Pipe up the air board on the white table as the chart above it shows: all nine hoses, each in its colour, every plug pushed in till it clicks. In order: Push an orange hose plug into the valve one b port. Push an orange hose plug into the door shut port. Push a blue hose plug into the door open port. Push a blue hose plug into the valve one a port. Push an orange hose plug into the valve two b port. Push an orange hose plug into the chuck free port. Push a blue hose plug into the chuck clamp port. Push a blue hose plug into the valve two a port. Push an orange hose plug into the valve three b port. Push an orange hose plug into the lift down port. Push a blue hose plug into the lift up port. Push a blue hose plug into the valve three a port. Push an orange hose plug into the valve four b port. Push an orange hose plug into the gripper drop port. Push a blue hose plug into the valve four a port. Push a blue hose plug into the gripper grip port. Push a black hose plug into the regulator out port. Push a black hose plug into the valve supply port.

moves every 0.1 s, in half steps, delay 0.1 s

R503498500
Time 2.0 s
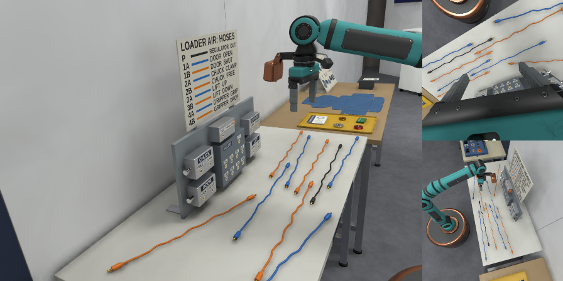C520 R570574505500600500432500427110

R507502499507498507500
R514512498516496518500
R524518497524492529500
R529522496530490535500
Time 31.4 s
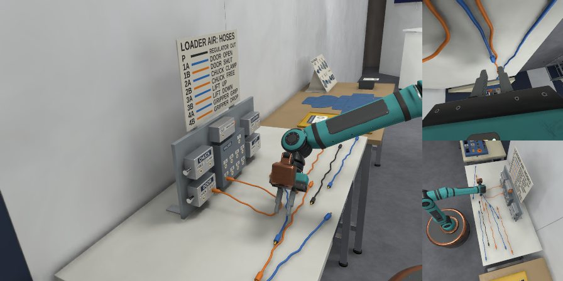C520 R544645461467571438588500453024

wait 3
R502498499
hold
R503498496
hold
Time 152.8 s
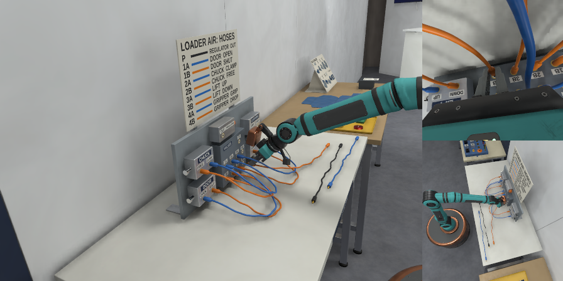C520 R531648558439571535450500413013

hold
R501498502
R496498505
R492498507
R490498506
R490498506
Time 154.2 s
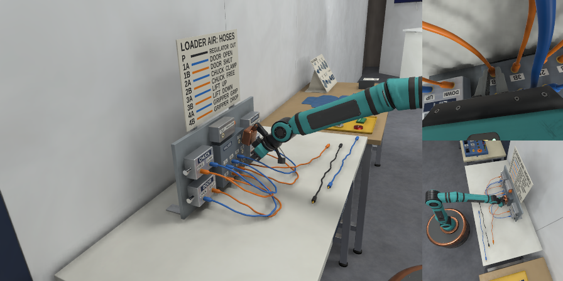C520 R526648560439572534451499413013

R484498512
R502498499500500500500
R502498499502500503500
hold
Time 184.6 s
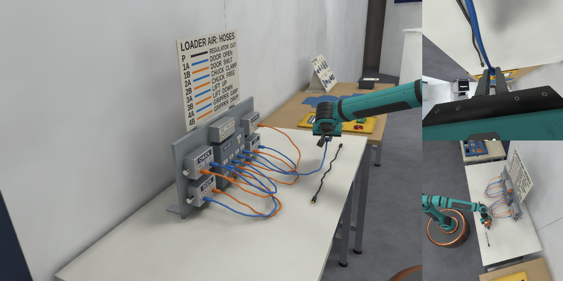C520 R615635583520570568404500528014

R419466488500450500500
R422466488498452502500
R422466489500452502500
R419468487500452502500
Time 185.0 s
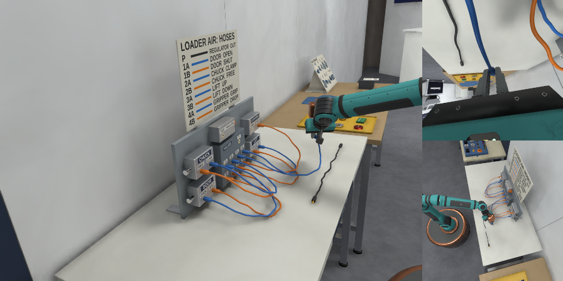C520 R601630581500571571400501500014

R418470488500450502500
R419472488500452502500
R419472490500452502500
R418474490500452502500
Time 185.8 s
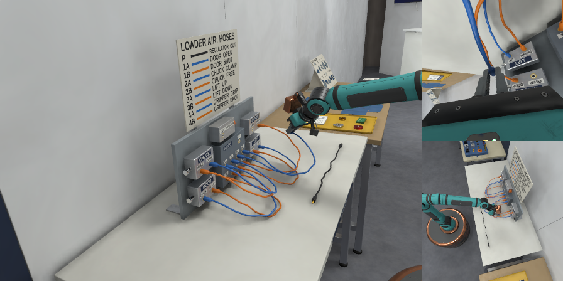C520 R572622578462571559416501446014

R416486498499450502500
R416488502499450502500
R415492505499452502500
R418494511500456503500
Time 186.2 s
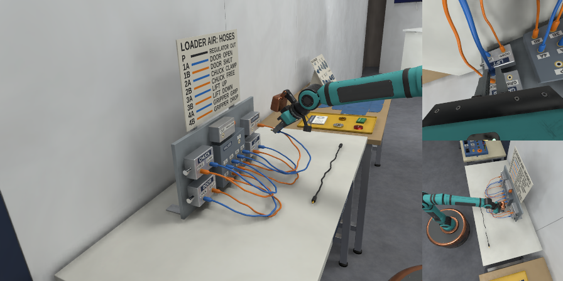C520 R557620578447571546435500424014

R425496517500460503500
R440498517
R459496518500486500500
R477496512
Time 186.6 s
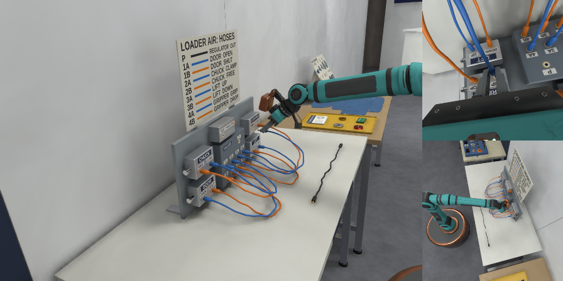C520 R546620581439571535450500414014

hold
hold
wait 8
R496498500
R492498502
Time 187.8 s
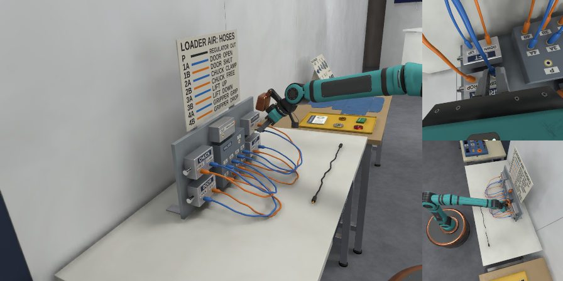C520 R544619582439571535450500413014

R489498504
R490498506
R490496506
R490496506
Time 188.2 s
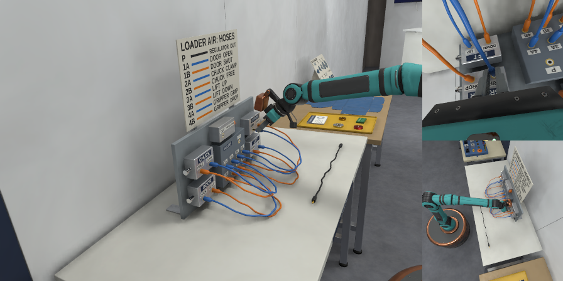C520 R542620583439571535450500413014

R489496504
R487500505
R487498505
R486498508
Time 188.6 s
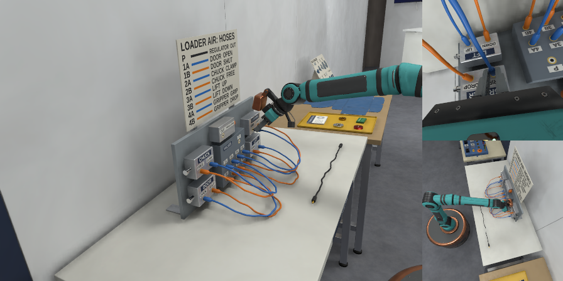C520 R540619584439571535450500413014

R486500508
R483500510
R482500508
R482500508
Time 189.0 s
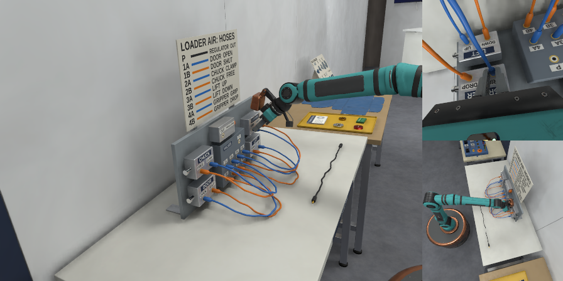C520 R539619585439572535451500413014

R502498499
R502498499
hold
hold
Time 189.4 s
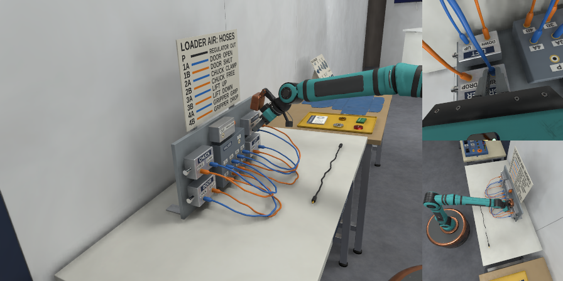C520 R539619585439571535450500413014

hold
hold
R501498497501500502514
R502498496501500502511
R504498495
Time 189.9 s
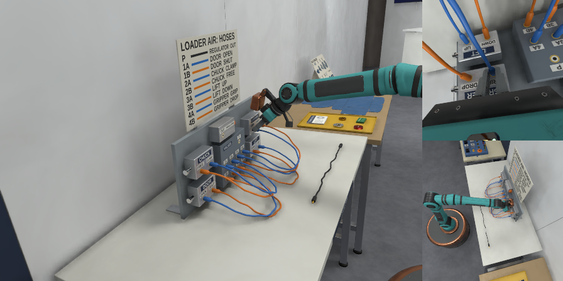C520 R539620585439571535450500413028

R509494495
R517478490500498500500
R527462482500492500500
R543458459500480500500
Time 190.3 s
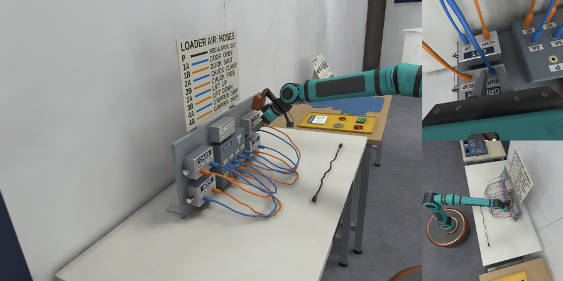C520 R541617583438571534452500412025

R557466439500466500500
R565486421500456500500
R562504413498452501500
R558520410498450501500
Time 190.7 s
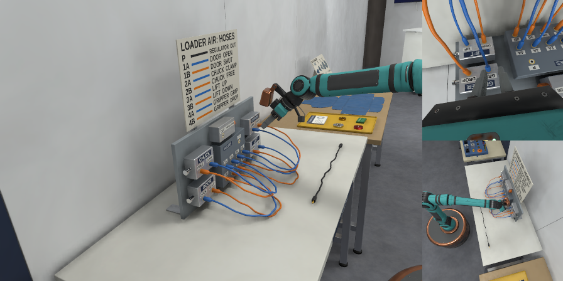C520 R550613573433571522469501405025

R557528409498450501500
R556532408500450500500
R554534408500450500500
R552536409498450500500
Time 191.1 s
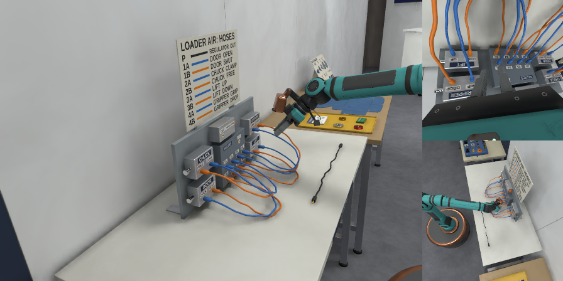C520 R560618558429570502497501400025

R551540408498450498500
R552544410498450498500
R553546411498450498500
R551548413498450500500
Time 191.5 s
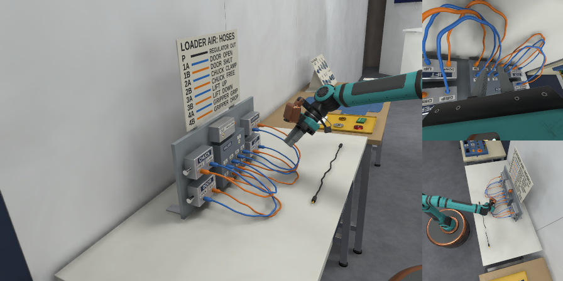C520 R568625543432571482526501404025

R550550415498450499500
R549552414498450499500
R550554415498452499500
R549554415498452499500
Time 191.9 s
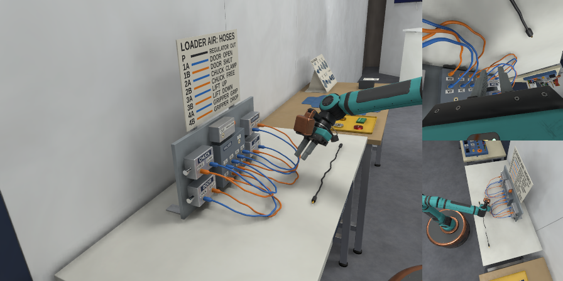C520 R577634528440571463553500415025

R549554420498452499500
R544546428498456499500
R538536440499464499500
R526522461499478499500
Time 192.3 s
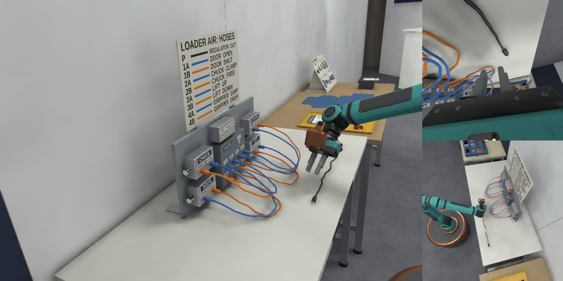C520 R584643515452570448574500432025

R513508481
R503502495502496499500
hold
hold
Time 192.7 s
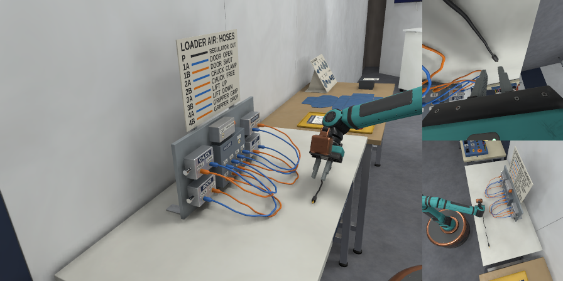C520 R586645512456571445578500438025

R490510475500490500500
R477522452500480500500
R468540436500472500500
R469548441500470500500
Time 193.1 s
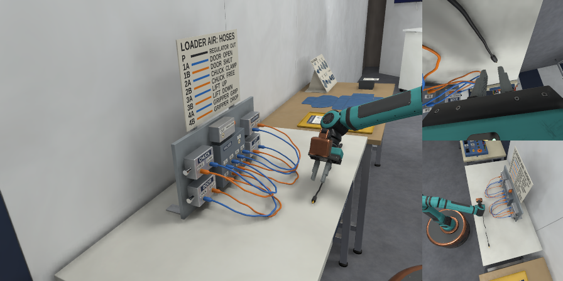C520 R583649505461571441584500445025

R480548458500478500500
R488544477
R497534490498496501500
R501524497
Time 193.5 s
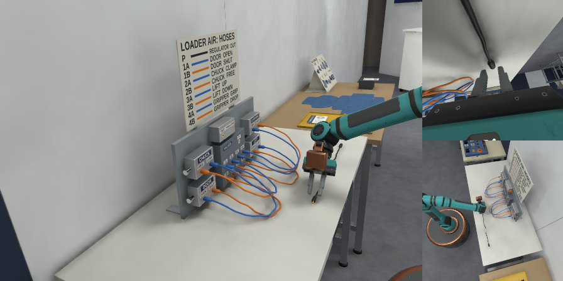C520 R580656500467571438589500453025

R502514499
hold
hold
hold
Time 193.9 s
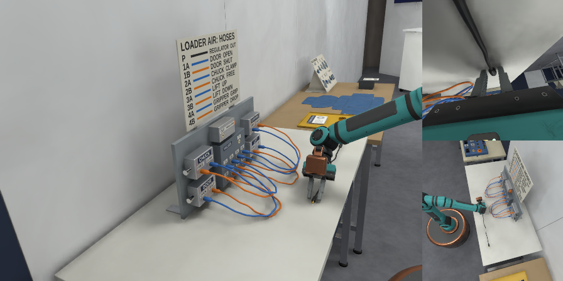C520 R580659500467570437589500454025

R502498499500500500476
hold
hold
hold
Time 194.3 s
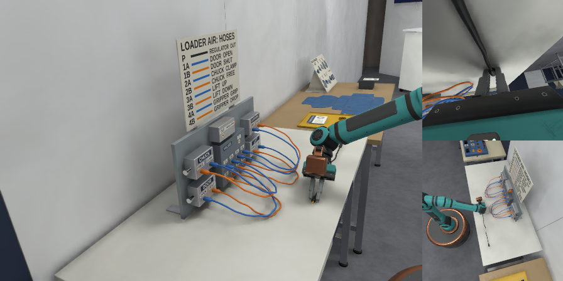C520 R580659500467570437589500454013

R502494499
R498472501500506500500
R494448501500516500500
R482428505500528500500
R468424509500538500500
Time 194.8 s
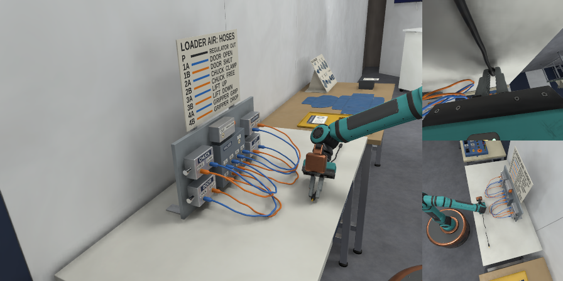C520 R580654500464570439586499449013

R452424514501546502500
R444428515501548502500
R439430517501548502500
R436434519501548501500
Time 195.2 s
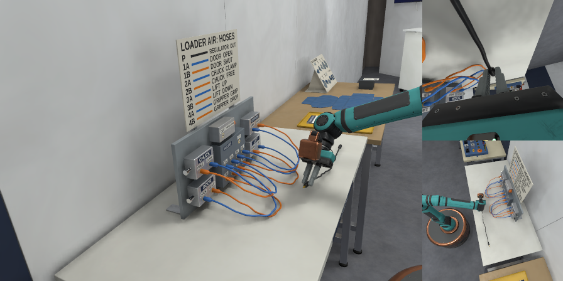C520 R571641503450571450570499429013

R433436520501550501500
R433436520500550503500
R433438520501550503500
R431440523501548503500
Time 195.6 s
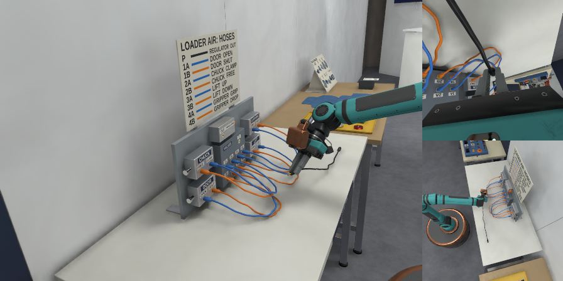C520 R560631506438571466547499412013

R430442521499548502500
R428442523502548501500
R430444522502550501500
R429444522501550502500
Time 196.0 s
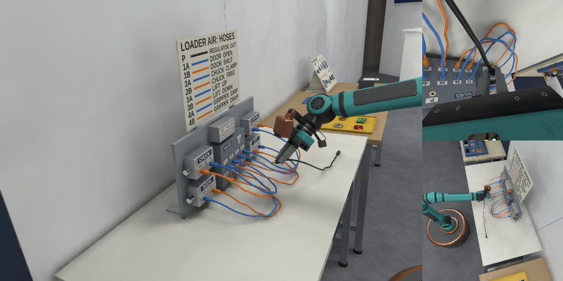C520 R546620510431571488517499401013

R429444523502548502500
R425446525502548502500
R426448525500548502500
R425450526500548502500
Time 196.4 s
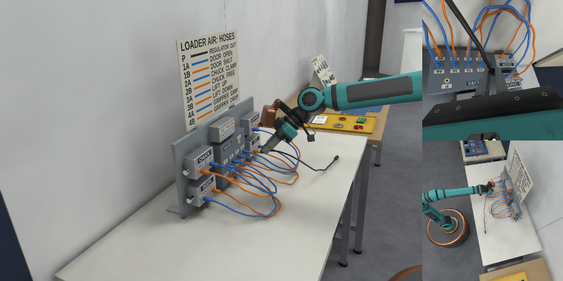C520 R535612514430571506491500400013

R425454527500548502500
R425458531502548500500
R426468533502546499500
R433474532503540501500
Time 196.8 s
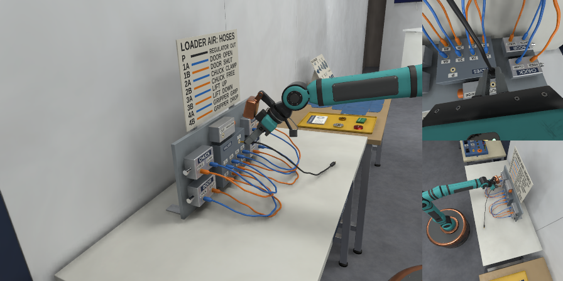C520 R522605519434571525464500407013

R445484528501526502500
R461490520
R480496513
R492496507
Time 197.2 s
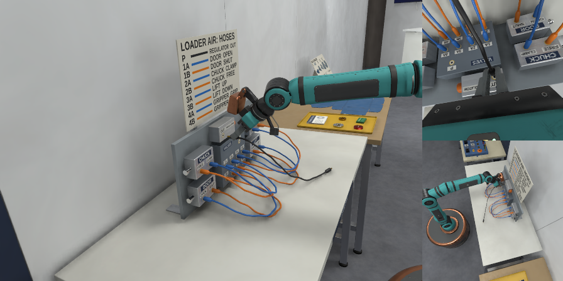C520 R512603524439571535451500413013

hold
hold
hold
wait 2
R505498501
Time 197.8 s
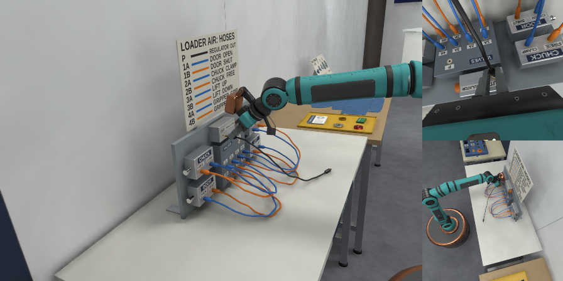C520 R511603524438571535451500413013

hold
R505496501
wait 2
R501496502
R498498504
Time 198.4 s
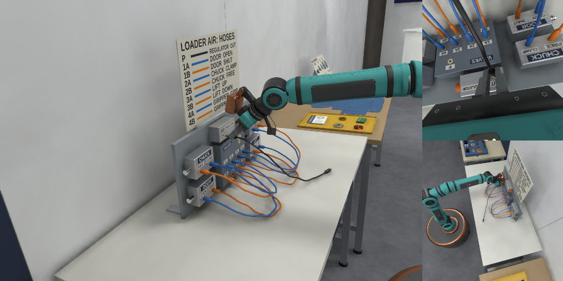C520 R511603524438571535451500413013

R492498507
R490498506
R490496506
R490496506
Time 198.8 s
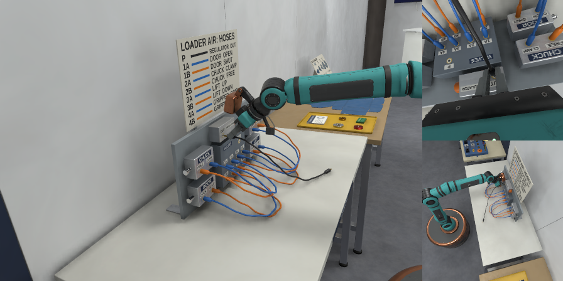C520 R510603525438571535451500413013

R491496508
R491496508
R491498508
R489498509
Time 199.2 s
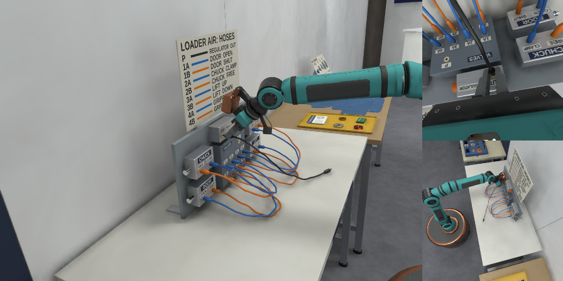C520 R508603526438571535451500413013

R489498509
R487498510
R484498512
R485498511
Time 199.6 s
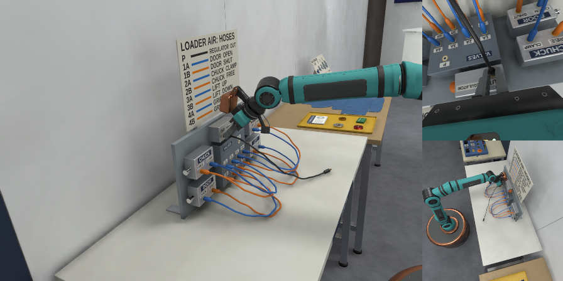C520 R506602527439571534451500413013

R503498501501500502500
hold
hold
hold
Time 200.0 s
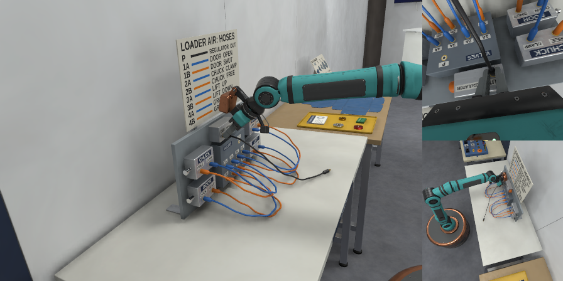C520 R506603527439571534451500413013

hold
hold
R503498501501502502515
R504498500501502502511
R506498499
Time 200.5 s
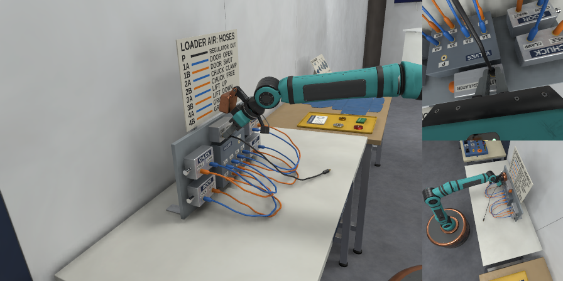C520 R506603527438571535451500413023

R511494496
R518478492500502500500
R528462489500506500500
R547454489500520500500
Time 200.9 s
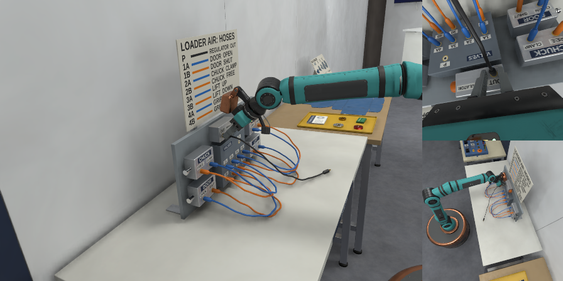C520 R508601526439571535450500413024

R565460492500534500500
R579478498500542500500
R587494505500546500500
R588510511500546500500
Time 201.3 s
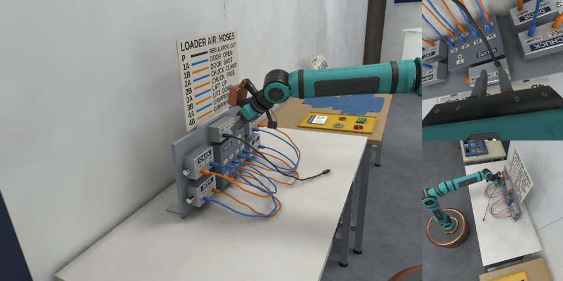C520 R520596525448571548432499427024

R589520513500546500500
R585528514501546499500
R584532514501546498500
R583534515501548498500
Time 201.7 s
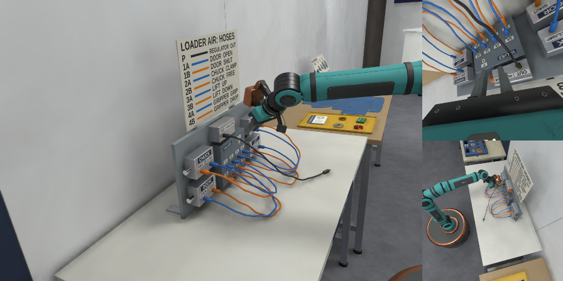C520 R533599527460570559417499445024

R582538515500548500500
R579540517500546500500
R578542516499546497500
R579542517499546497500
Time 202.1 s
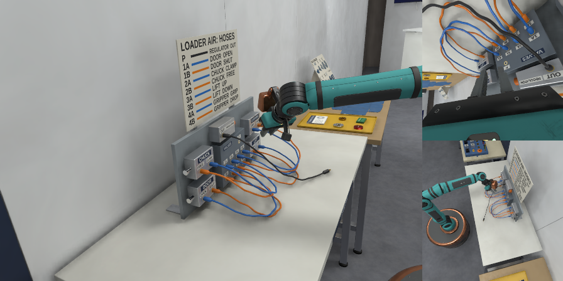C520 R546606530477570567405499469024

R579544516501548498500
R578546517500548498500
R577546515500546498500
R577546517500546498500
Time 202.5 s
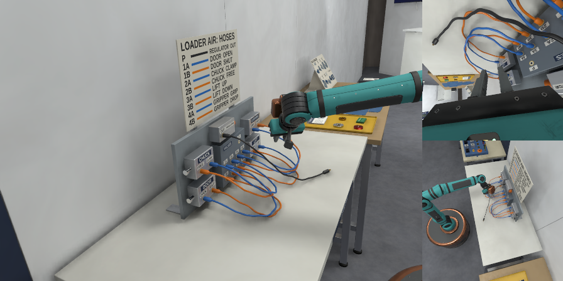C520 R561615533500570571400499500024

R576546516500546500500
R577546517500548500500
R577548516498548498500
R577546517498548498500
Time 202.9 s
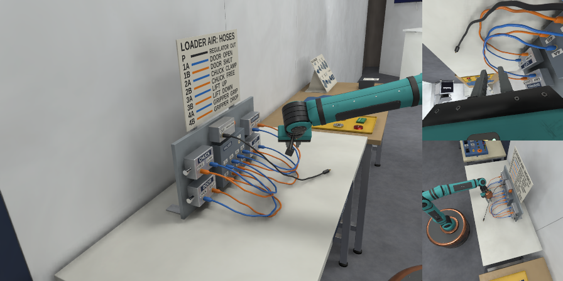C520 R572622536516570569403499524024

R577546516499546498500
R578544515499546498500
R578544514499546498500
R578544516499546498500
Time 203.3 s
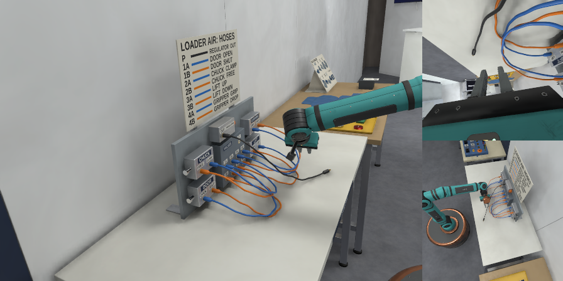C520 R587631539536571561415499552024

R578542516500546500500
R572536512500542500500
R562528509499536498500
R541516506499522499500
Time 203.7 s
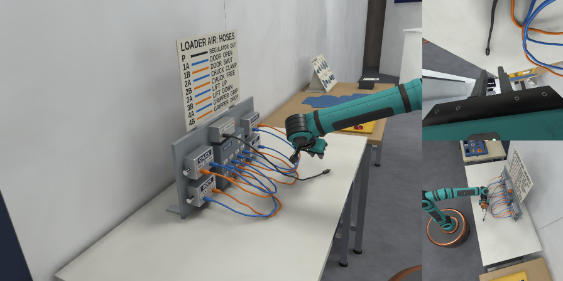C520 R598637541549571551428499570024

hold
R506500500500504500500
hold
hold
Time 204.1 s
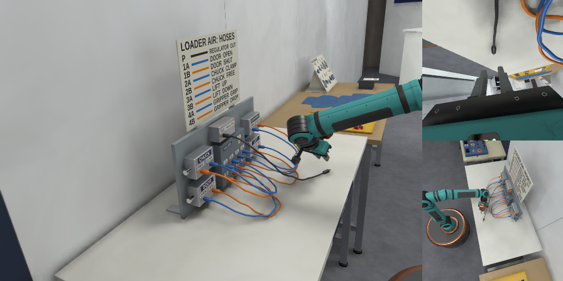C520 R601639541553571547434500575024

R517520520500506500500
R531542540500514500500
R539568552500520500500
R536578548500522500500
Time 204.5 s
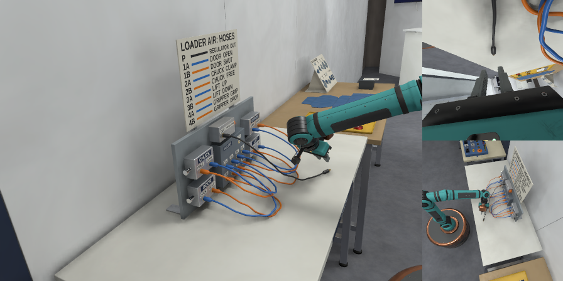C520 R605645547556571543439500579024

R524574531500518500500
R514560515
R505542503
R503530499
